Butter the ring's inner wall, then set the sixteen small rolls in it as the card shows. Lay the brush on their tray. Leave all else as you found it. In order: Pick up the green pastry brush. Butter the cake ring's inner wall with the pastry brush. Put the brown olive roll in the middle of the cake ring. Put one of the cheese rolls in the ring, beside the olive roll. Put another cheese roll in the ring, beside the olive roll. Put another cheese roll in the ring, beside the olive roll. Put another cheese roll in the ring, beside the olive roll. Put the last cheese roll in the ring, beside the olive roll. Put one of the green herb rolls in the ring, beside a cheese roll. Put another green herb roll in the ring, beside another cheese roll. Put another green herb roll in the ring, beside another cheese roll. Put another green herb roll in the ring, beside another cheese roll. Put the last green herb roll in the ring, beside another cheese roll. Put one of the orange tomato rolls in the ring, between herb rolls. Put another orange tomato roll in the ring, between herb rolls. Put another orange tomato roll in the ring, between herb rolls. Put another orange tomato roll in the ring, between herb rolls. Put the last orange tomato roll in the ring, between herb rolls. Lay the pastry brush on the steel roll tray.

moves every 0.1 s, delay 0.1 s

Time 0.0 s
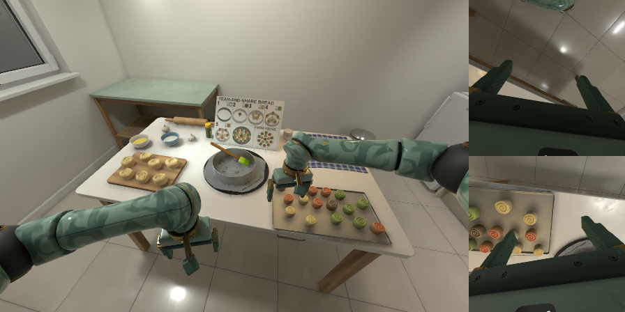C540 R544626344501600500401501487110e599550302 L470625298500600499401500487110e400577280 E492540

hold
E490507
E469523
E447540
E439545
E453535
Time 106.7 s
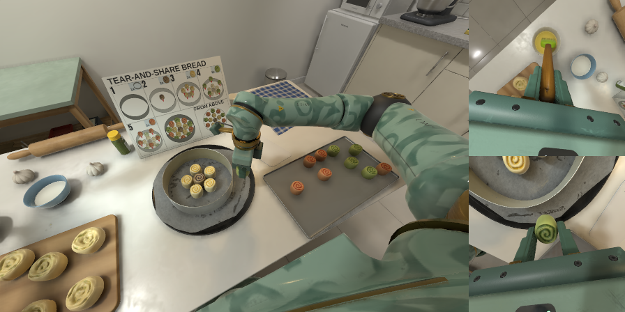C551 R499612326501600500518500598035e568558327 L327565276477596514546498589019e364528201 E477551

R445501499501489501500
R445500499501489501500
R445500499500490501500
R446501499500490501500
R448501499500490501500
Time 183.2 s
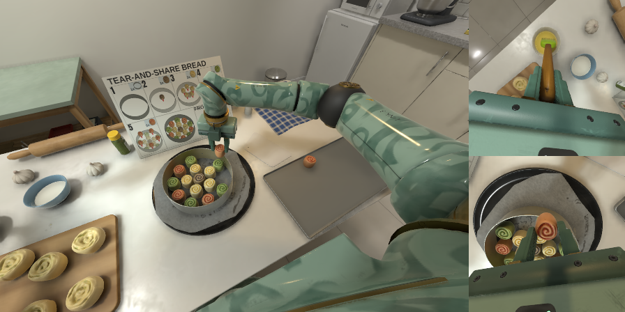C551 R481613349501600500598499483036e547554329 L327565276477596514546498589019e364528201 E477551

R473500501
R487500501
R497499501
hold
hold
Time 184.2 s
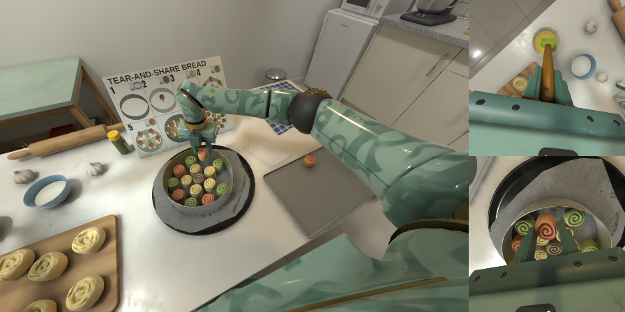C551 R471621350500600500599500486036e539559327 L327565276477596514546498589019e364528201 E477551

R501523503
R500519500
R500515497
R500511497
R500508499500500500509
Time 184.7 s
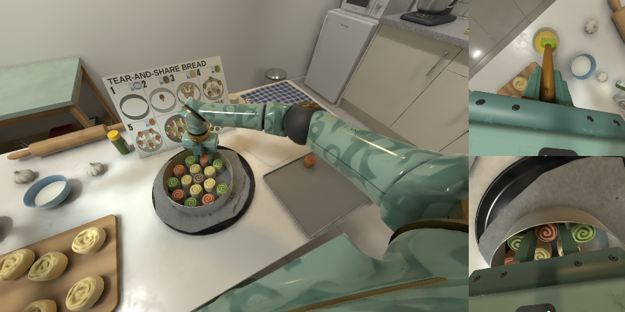C551 R471632350500600500599500486037e537564325 L327565276477596514546498589019e364528201 E477551

R500504500
R501498500
R501480499
R501463499
R503454500
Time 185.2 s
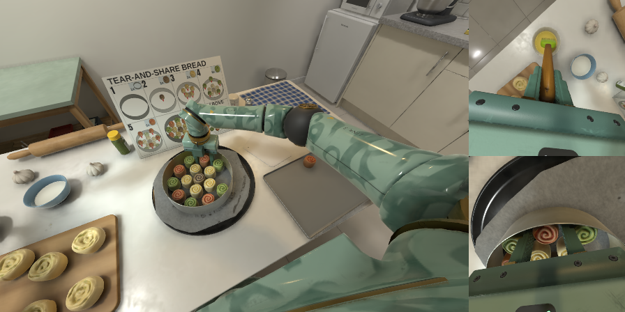C551 R471628350500600501599500486045e539561326 L327565276477596514546498589019e364528201 E477551

R507454499499499500500
R519464500499496500500
R533478500500494500500
R546492499500492499500
R553501499499491499503
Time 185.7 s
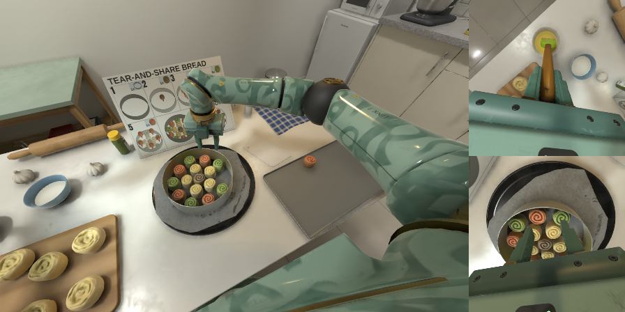C551 R481610350499600501600501493045e554552330 L327565276477596514546498589019e364528201 E477551

R555505500499490500500
R555507499500490500500
R556507499500490499500
R556506499499490499500
R555506499499490500500
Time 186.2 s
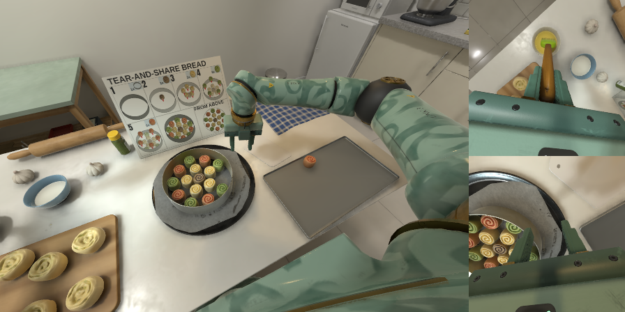C551 R510613349500600501599500511048e581550325 L327565276477596514546498589019e364528201 E477551

R555506499500490500503
R555506500500490499500
R555506500500491499500
R555506499500491500500
R555506499500490500500
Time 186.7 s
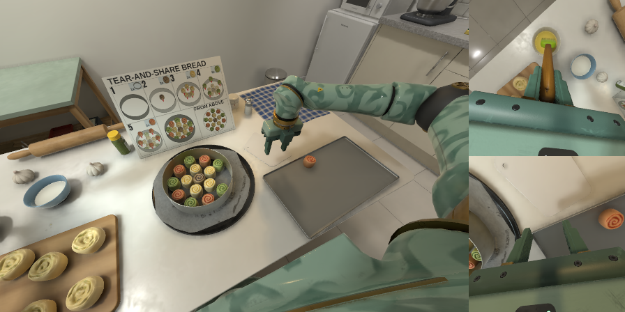C551 R540616349500600501596500529051e604547312 L327565276477596514546498589019e364528201 E477551

R554506500500490499500
R551506499500491499500
R543504499500493500500
R532503500500495500500
R518502500500497500500
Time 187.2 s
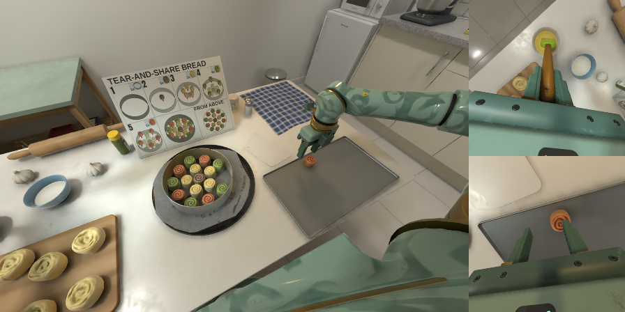C551 R567619348500600500590500545051e616543299 L327565276477596514546498589019e364528201 E477551

hold
hold
hold
R500499500
R500502500
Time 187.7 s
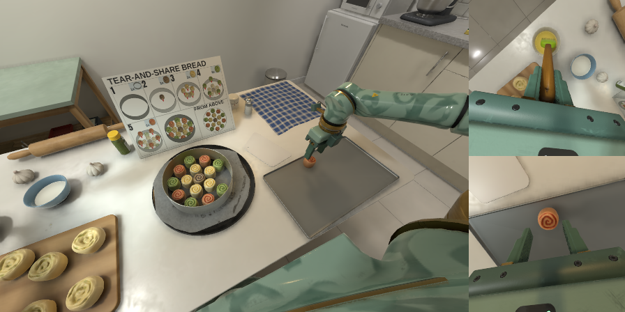C551 R569620348499600500589500546051e617542298 L327565276477596514546498589019e364528201 E477551

R501515500
R501529500500500499497
R501530500
R500523499500500500497
R501512499
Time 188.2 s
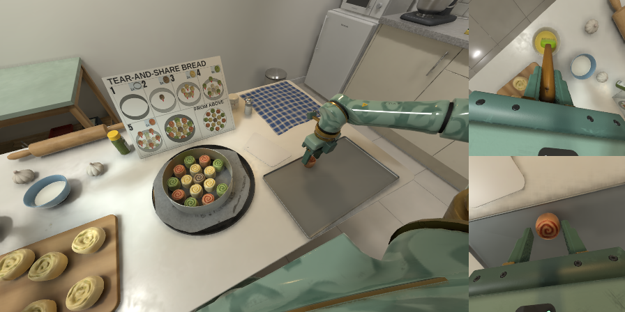C551 R570631348500600500589500546045e615546300 L327565276477596514546498589019e364528201 E477551

hold
hold
R500499500500500500497
hold
R500500499500500500497
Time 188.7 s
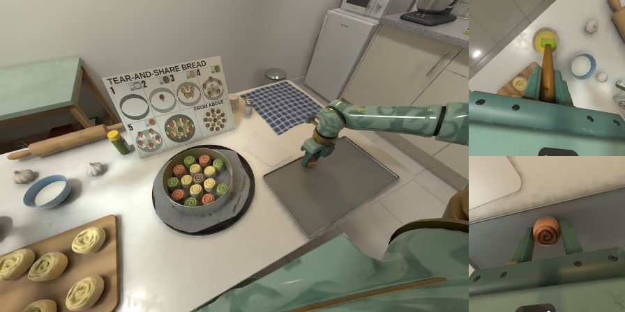C551 R570633348500600500589500546042e614547301 L327565276477596514546498589019e364528201 E477551

R500500499
R500497499
R500481500
R499463500500500500497
R493454498500497500496
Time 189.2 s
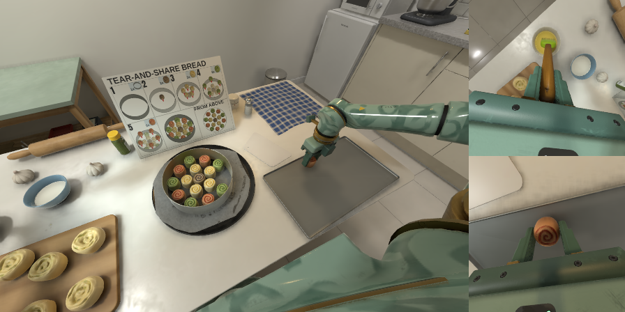C551 R570627348500600500589500546039e616544299 L327565276477596514546498589019e364528201 E477551

R485455496500493500500
R474468494500488500500
R464483492500484500500
R458494491499481500500
R458499491499481500500
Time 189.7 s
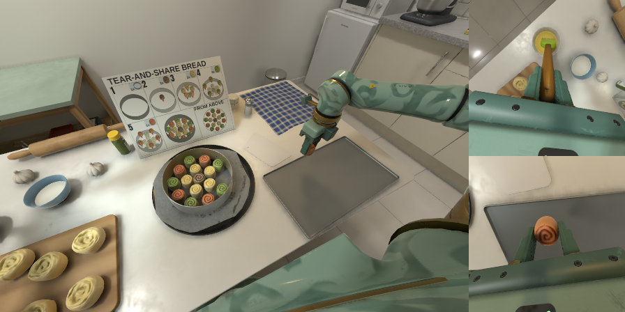C551 R556611346500600501578500563036e612543304 L327565276477596514546498589019e364528201 E477551

R459501491500482500500
R459501491500482500500e475503523
R458501490500481500500e473503523
R459501491500481500500
R459501491500482500500
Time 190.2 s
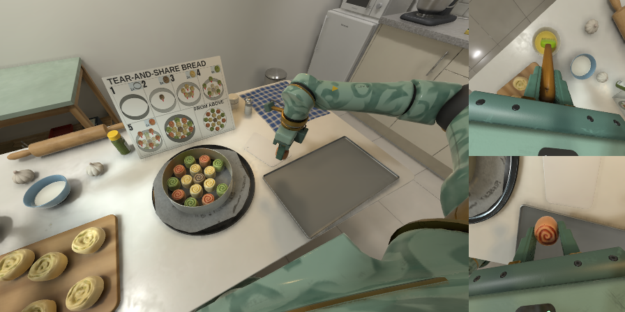C551 R533611341501600500551500586036e598546316 L327565276477596514546498589019e364528201 E477551

R459501491500482501500
R459501490500481501500
R459501491500481500500
R459501491500482500500
R459501491500482501500
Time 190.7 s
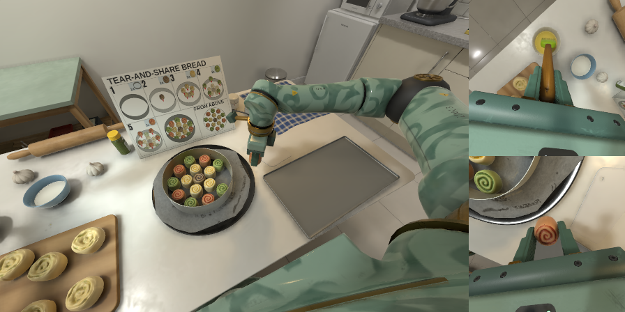C551 R511612337501600500518500598036e579548326 L327564276477596514546498589019e364528201 E477551

R460501491500482501500
R461501491500483501500
R468500492501485501500
R476500494501489500500
R487499497500494500500
